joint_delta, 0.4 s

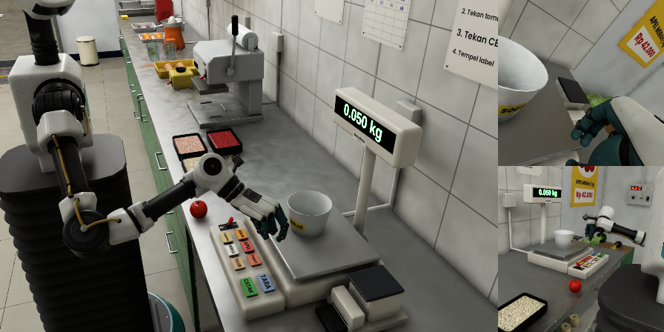R joints 2 53 112 8 -76 61, 469 -520 164, 22 -19 -96, 70 -65 29, 23, tips 15 28 124, 24 66 126, 7 66 125, -10 41 66, -21 39 59. Torso joints 390. Camera 154 -1272 819, 28 82 -49, 95 -32 0

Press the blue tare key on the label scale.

R450493455439483608501t500499500i500501500m500500500r500501499l501500500
